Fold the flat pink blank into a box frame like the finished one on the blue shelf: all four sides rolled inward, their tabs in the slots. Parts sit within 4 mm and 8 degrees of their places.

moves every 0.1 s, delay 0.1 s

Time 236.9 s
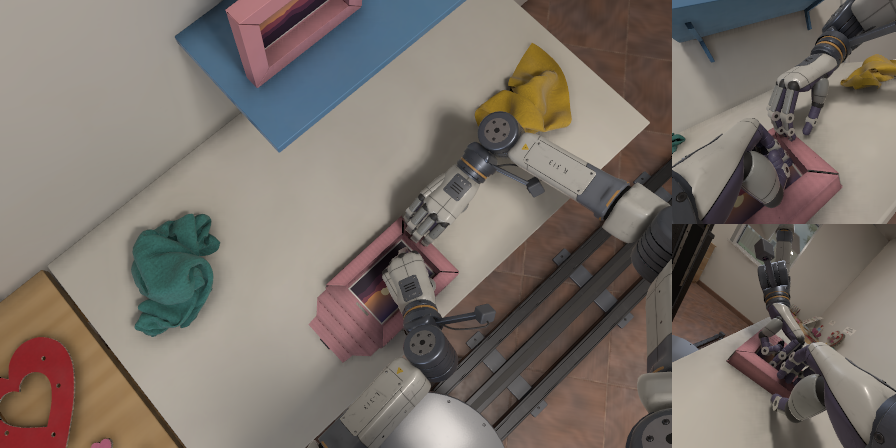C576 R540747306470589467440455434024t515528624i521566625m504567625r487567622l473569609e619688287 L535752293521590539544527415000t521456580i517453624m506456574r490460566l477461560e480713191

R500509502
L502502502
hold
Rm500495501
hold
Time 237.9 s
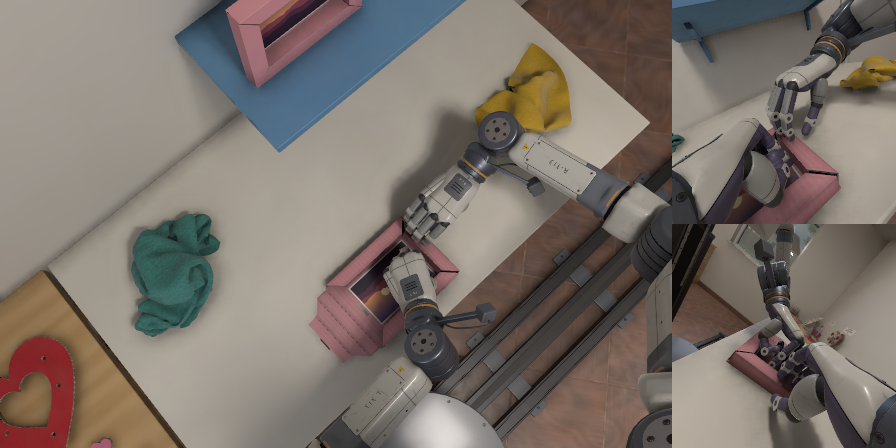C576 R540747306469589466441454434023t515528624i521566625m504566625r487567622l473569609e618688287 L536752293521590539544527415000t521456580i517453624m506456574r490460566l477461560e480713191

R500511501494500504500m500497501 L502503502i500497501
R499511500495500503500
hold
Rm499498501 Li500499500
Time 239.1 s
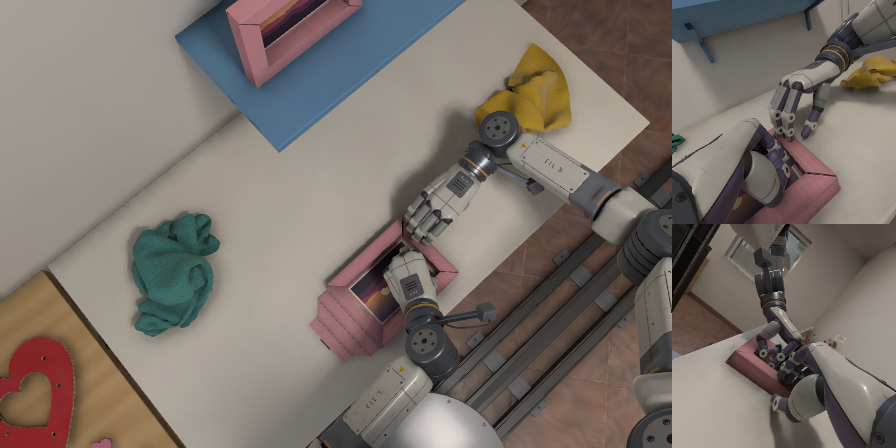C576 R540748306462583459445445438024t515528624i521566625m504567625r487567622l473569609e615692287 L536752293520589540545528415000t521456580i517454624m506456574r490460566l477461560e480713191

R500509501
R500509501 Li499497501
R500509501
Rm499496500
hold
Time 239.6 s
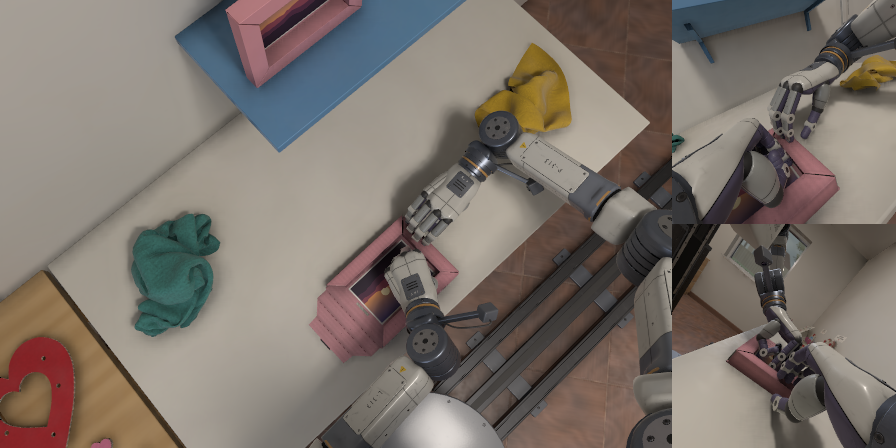C576 R540748306463583459445445438024t515528624i521566625m504568626r487567622l473569609e615692287 L536752293520589540545528415000t521456580i517452625m506456574r490460566l477461560e481713192

Rm500495500
R499509501m500495500
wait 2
R499511500m500494499 L500504502
R499512500 L500505501
R499513500 L499505501
L499505501
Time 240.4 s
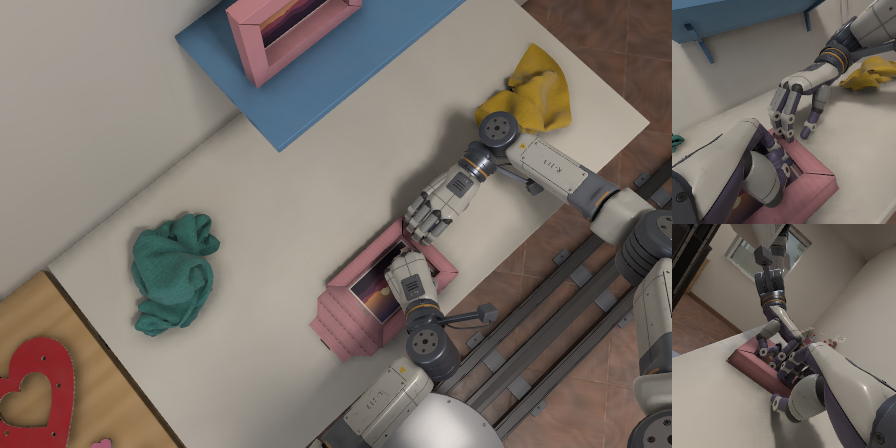C576 R540748306462583459445444438024t515528624i521566625m504568625r487567622l473569609e614692287 L536752293521589540544528415000t521456580i517451625m506456574r490460566l477461560e481714191

R500513500m500493500 Li500499500
hold
R500509500m500492500 L498503501
R500505501 L497502500i499497501
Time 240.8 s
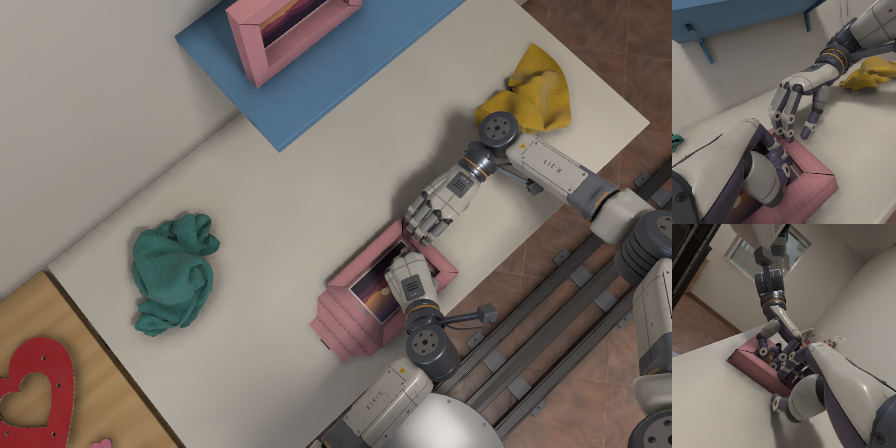C576 R540748306462583459445444438025t515528624i521566625m504568625r487567622l473569609e614692286 L536752293521589540544528415000t521456580i517451625m506456574r490460566l477461560e481714191

R500502501 L495497499497499501500i499496501
R500498501500500498500m500492499 L492492498496499503500i499498501
R500494501 L491486497496500504500i501503499
R501490502 L491485496495500505500
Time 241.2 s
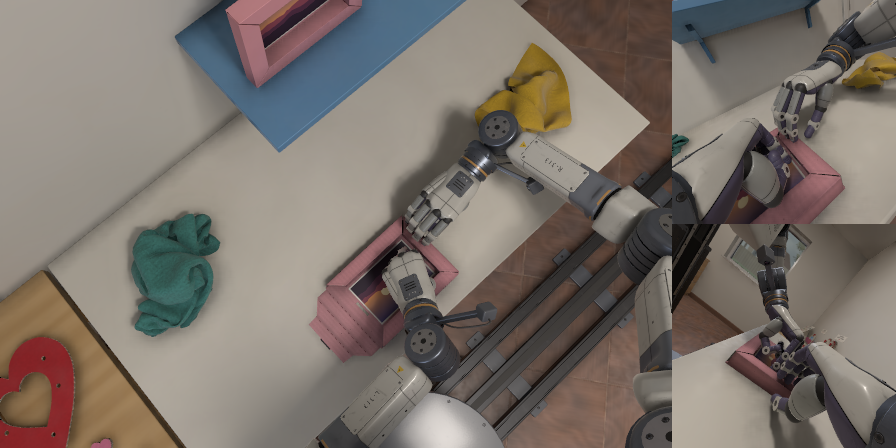C576 R540747306463583459444445438022t515528624i521566625m504564626r487567622l473569609e615691287 L534750292518591537544526414000t521456580i516448626m506456574r490460566l477461560e479713191

Rm500500499 L495489496i501504499
R501496501m500505500 Li500503499
Rm500506500 Li500501500
hold
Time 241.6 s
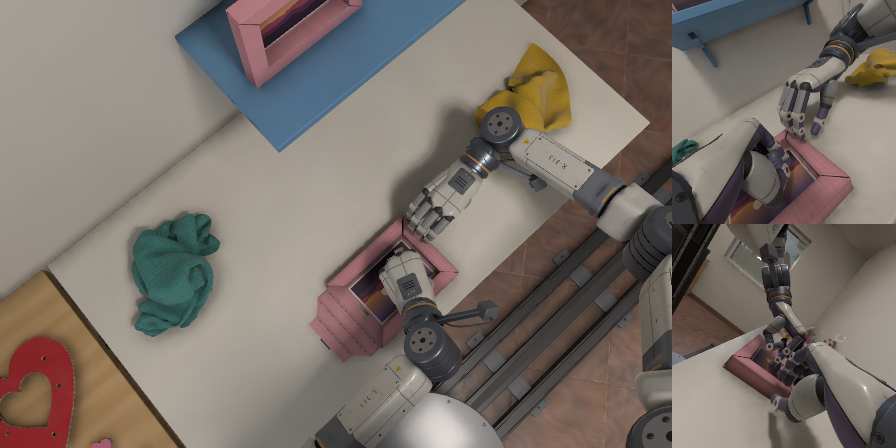C576 R540745306464584459444445438022t515528624i521566625m504563625r487567622l473569609e616690287 L532746291515593534543525413000t521456580i517453624m506456574r490460566l477461560e477712193

hold
L500501500
R500500499
R500500498
hold
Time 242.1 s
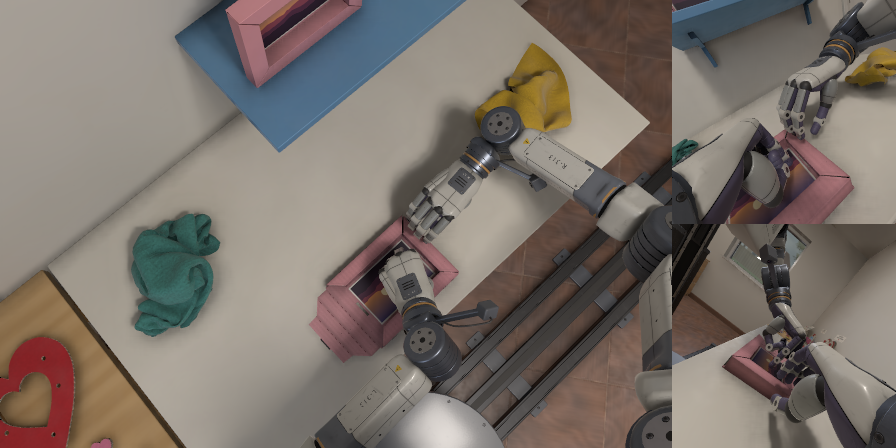C576 R540745306464584459444445438023t515528624i521566625m504566625r487567622l473569609e616690287 L532746291515593534543524413000t521456580i517452625m506456574r490460566l477461560e477712193

R501500499
hold
hold
hold
R502496496502507498500t500491500i500509500m500509500r500509500l500509500 L496494497502507504500e485493500
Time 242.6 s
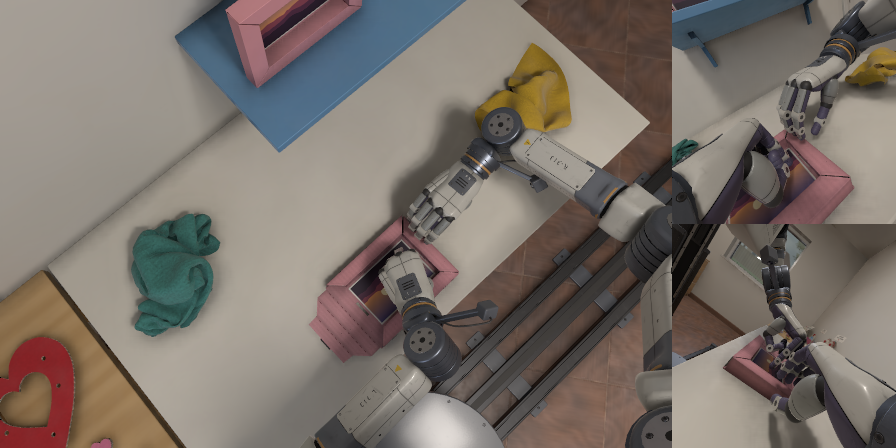C576 R540745306464584459444445438023t515528624i521566625m504566625r487567622l473569609e617690287 L532747291515593534544524413000t521456580i517452625m506456574r490460566l477461560e477712193

R503492491503514496500 L492488493504515507500
R506488486504521495500 L489485489504523507500
R505488481504526494500 L488487487503529504500
R505490479504530494500 L487490487502533501500e445466494
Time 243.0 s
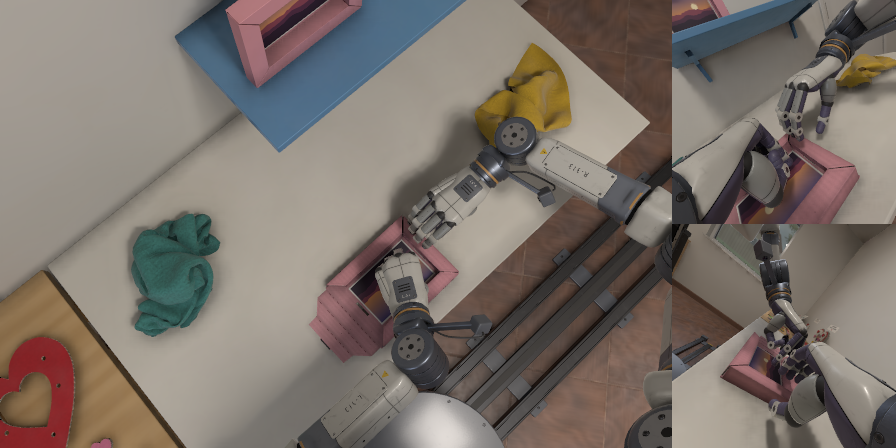C576 R541743304462587468432450446040t515519624i521574625m504575625r487576622l473577609e628684284 L530743289515593535526530408000t521456580i517452625m506456574r490460566l477461560e468708191

R503493478503531494500 L487494487501535499500e446455499
R502495479502530494500 L488495488500535498500e452443508
R501496479502530494500 L488495488500535498500e460429518
R500499480501529494500 L489495489499533498500e472414530
